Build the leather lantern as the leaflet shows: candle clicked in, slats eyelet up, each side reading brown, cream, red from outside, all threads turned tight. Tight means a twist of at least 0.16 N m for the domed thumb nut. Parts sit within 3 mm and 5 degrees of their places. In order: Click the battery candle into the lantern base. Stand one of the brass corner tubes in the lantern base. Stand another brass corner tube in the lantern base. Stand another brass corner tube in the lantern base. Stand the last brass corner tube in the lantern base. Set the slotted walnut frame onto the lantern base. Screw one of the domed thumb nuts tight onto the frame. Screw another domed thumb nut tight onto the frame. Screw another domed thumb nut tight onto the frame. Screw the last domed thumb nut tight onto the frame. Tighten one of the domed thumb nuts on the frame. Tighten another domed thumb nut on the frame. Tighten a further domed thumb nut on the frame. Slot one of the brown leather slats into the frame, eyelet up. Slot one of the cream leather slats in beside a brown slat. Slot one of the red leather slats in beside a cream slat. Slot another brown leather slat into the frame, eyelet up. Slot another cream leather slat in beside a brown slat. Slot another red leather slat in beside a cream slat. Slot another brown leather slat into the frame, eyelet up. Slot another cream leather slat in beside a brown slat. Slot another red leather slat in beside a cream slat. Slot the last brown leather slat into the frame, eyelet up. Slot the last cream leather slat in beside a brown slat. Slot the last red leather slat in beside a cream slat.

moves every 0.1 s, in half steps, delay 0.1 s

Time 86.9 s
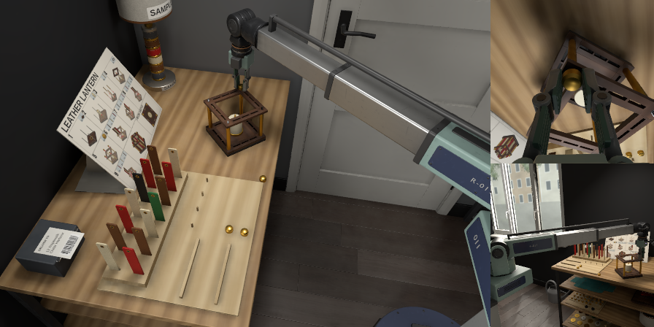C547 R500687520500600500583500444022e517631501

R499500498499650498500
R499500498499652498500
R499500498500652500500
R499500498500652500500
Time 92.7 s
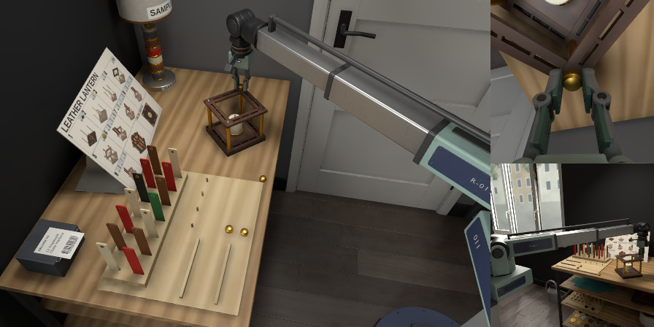C547 R500688520500600500412500548021e516632501

R500500500500652500500
R500500500500650500500
R500500500500652500500
R500500500500650500500
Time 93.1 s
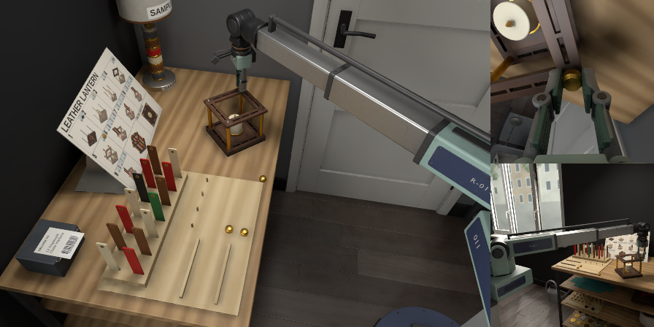C547 R500688520500600500487500599021e516632501

R500500500500652500500
R500500500500650500500
R500500500500652500500
R499500498500652500500
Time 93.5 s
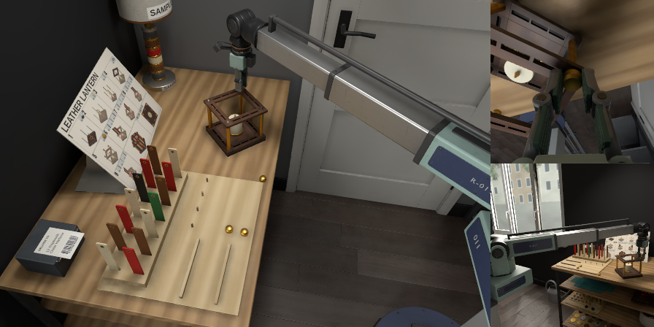C547 R500688520500600500564500577021e517632501

R499500498500652500500
R499500498500650500500
R499498498500650500500
R499498498500650500500
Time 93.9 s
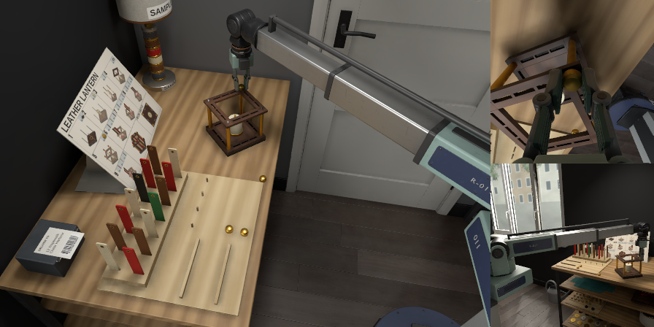C547 R500688520500600500600500504021e517632501

R499498498500652500500
R499498498500652500500
R499498498500652500500
R499498498500650500500
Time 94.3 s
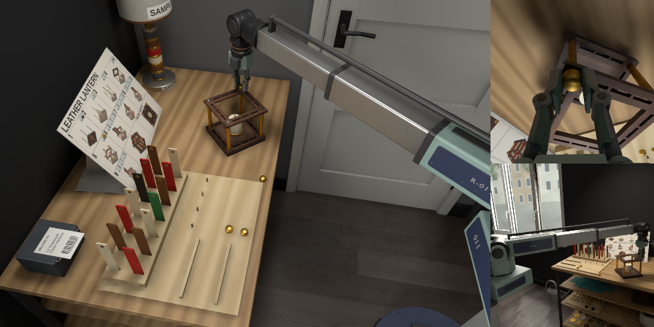C547 R500688520500600500577500436021e517632501

R499498498500650500500
R499498498500650500500
R499498498500652500500
R499498498500644500510
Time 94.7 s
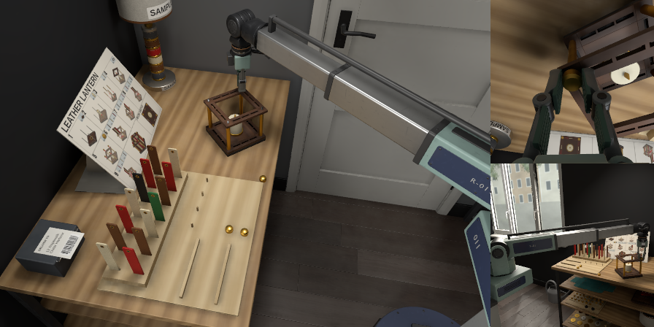C547 R500688520500600500504500400021e516632501

R497500499500606500500
hold
hold
hold
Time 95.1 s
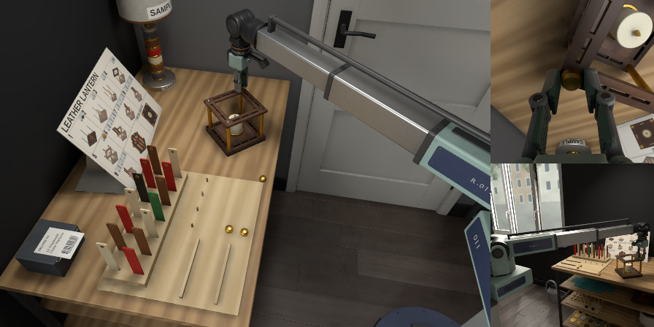C547 R500688519500600500443500418032e516632501

hold
hold
R503500501500454500500
R500500500498408501500
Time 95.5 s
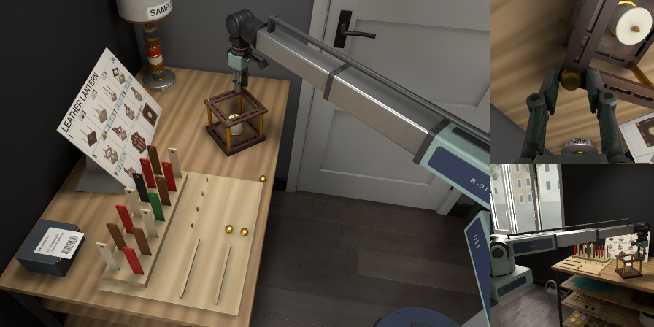C547 R500688520500600500441500419031e516632501

R500500500498370501500
R500500500500356500500
R500500500500350500500
R500500500500348500500
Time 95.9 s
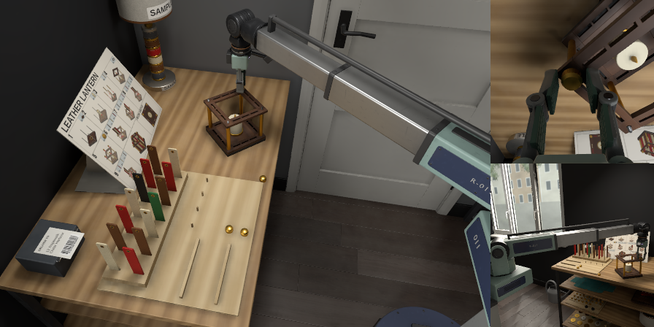C547 R500688520500600500495500400031e516632501

R500500500500348500500
R500500500500350500500
R500500500500350500500
R500500500500350500500
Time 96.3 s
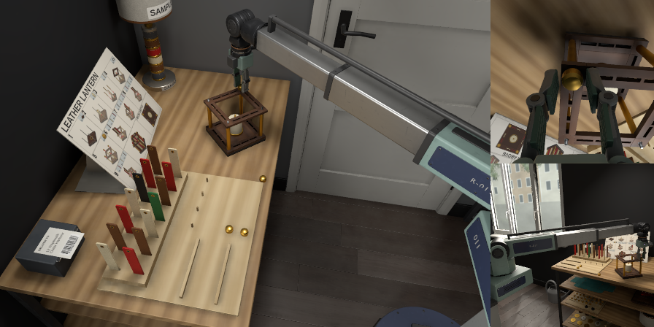C547 R500688520500600500571500429031e516632501

R500500500500348500500
R500500500500348500500
R500500500500348500500
R500500500500350500500
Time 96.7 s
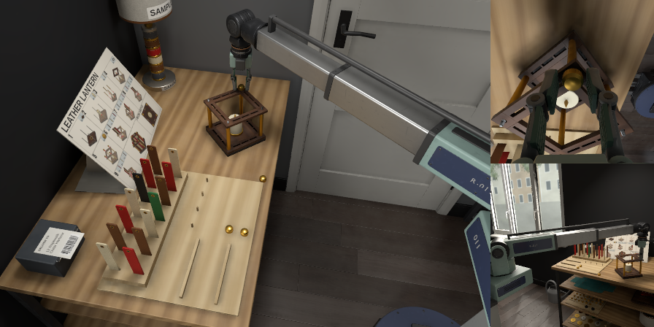C547 R500688520500600500599500515031e516632501

R500500500500350500500
R500500500500350500500
R500500500499350498500
R500500500499348498500
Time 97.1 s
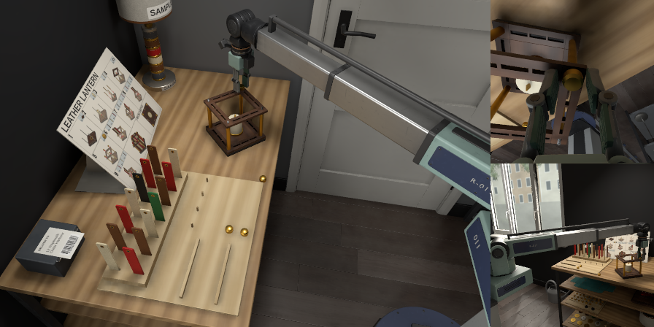C547 R500688520500600500555500583031e516632501

R500500500500348500500
R500500500500348500500
R500500500500350500500
R500500500500350500500
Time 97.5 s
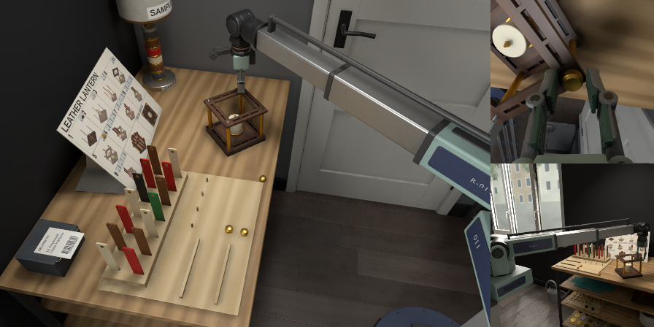C547 R500688520500600500485500599031e516632501

R500500500500350500500
R500500500500348500500
R500500500500348500500
R500500500500348500500
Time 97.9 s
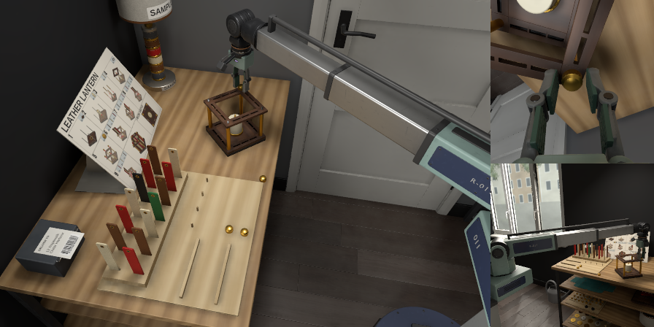C547 R500688520500600500417500556031e516632501

R500500500500350500500
R500500500500358500500
R500500500500396500500
R500500500500440500500
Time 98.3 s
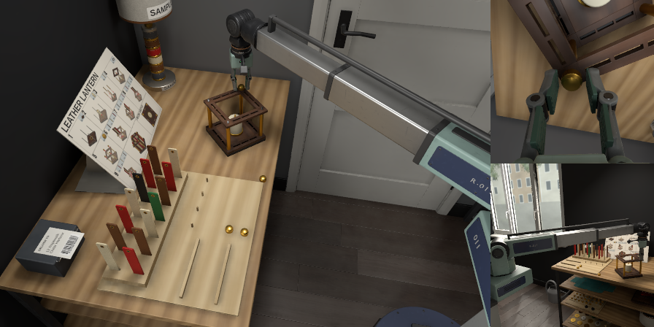C547 R500688520500600500405500468031e516632501

hold
R500500500500494500480
hold
hold
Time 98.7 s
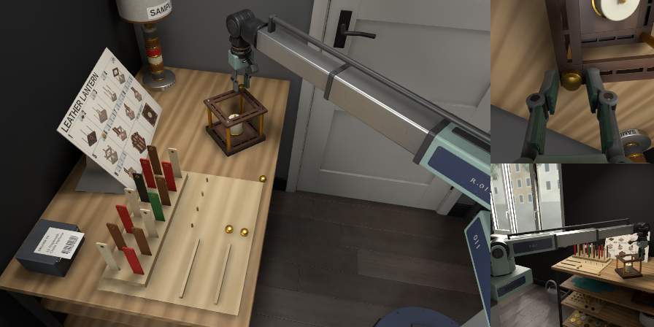C547 R500688520500600500412500452031e516632501

hold
hold
hold
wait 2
R500500500500546500500
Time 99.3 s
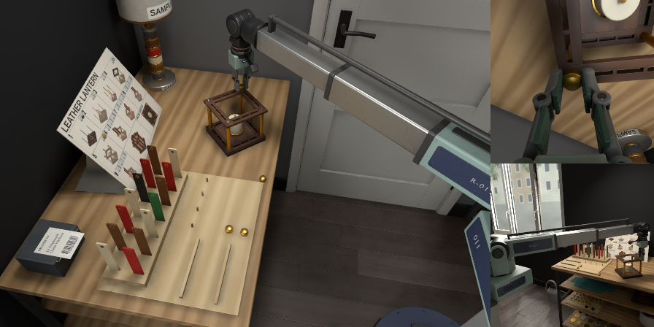C547 R500688520500600500412500453021e516632501

R500500500500592500500
R500500500500630500500
R500500500500644500500
R499500498500648500500
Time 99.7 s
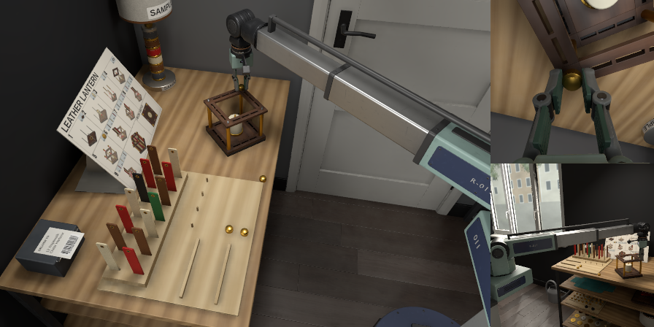C547 R500688520500600500401500488021e516632501

R499500498500650500500
R499500498500652500500
R500500500500652500500
R500500500500652500500
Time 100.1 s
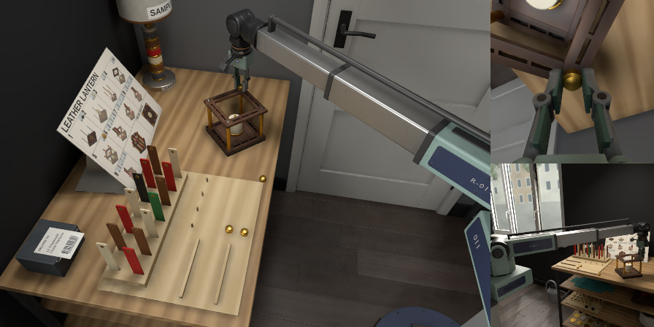C547 R500688520500600500424500565021e516632501

R500500500500650500500
R499500498500650500500
R499500498500650500500
R499500498502652499500
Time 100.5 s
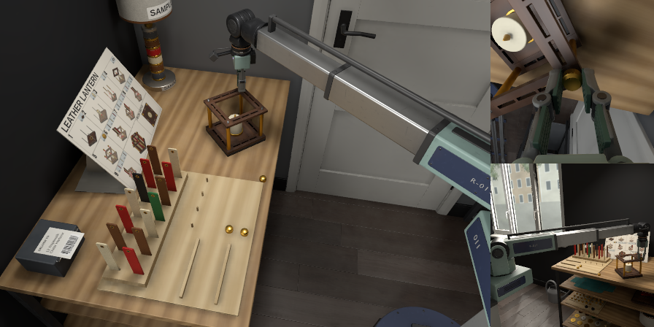C547 R500688520500600500497500600021e516632501

R500500500502652499500
R500500500502652499500
R500500500500650500500
R499500498500650500500
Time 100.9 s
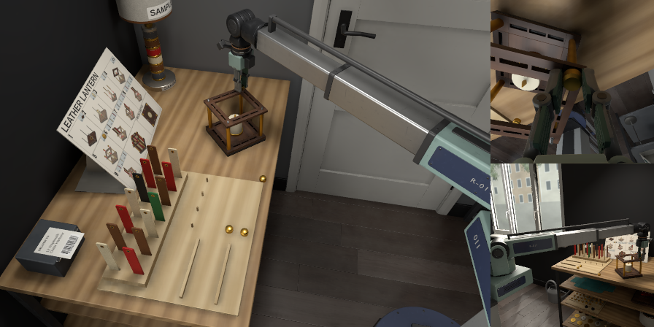C547 R500688520500600500572500569021e516632501

R499500498500652500500
R499500498500652500500
R499500498500652500500
R500500500500650500500
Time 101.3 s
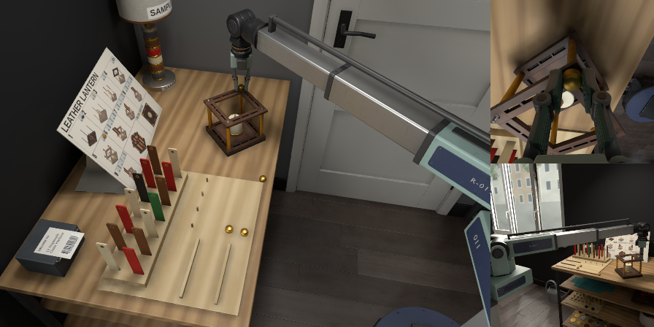C547 R500688520500600500600500493021e517632501

R500500500500650500500
R500500500500650500500
R499498498499652498500
R499498498499652498500
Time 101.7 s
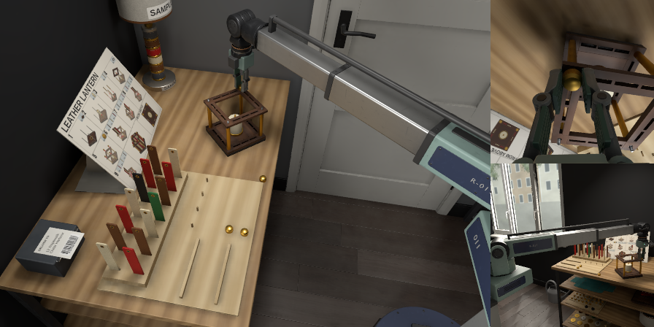C547 R500688520500600500562500422021e517632501

R499498498500652500500
R499498498500650500500
R500498500500644500510
R500500500500604500500
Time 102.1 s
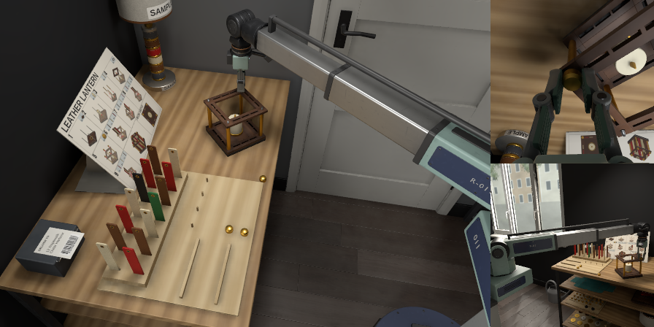C547 R500688520500600500483500401021e516632501

R500500500500560500500
hold
hold
hold
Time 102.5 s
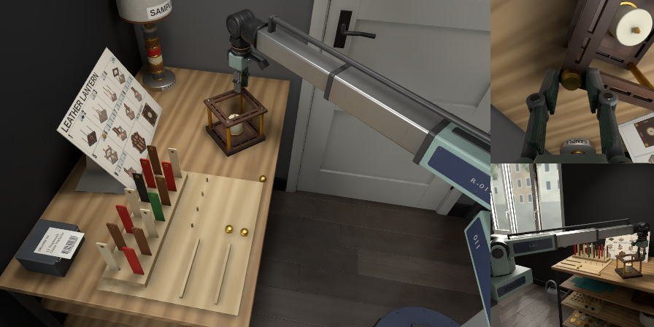C547 R500688520500600500442500419031e516632501

hold
R500500500500458500500
R500500500500414500500
R500500500500378500500
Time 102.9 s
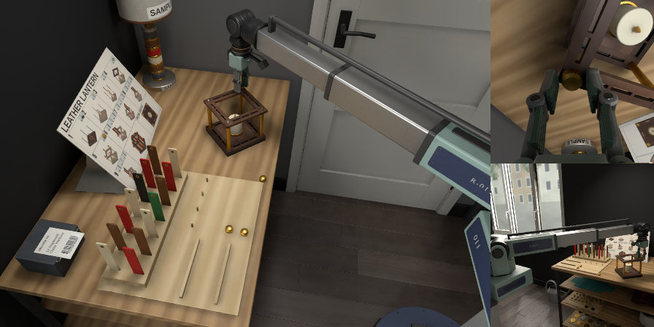C547 R500688520500600500444500417031e516632501

R500500500500366500500
R500500500500362500500
R500500500500360500500
R500500500500360500500
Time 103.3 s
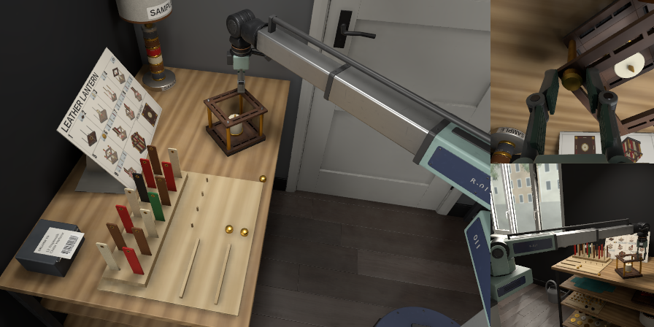C547 R500688520500600500519500402031e516632501

R500500500500360500500
R500500500500360500500
R500500500500360500500
R500500500500360500500
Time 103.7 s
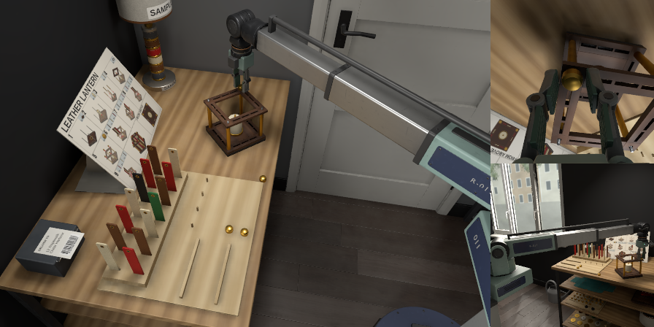C547 R500688520500600500577500436031e516632501

R500500500500360500500
R500500500500360500500
R500500500499360498500
R500500500499360498500
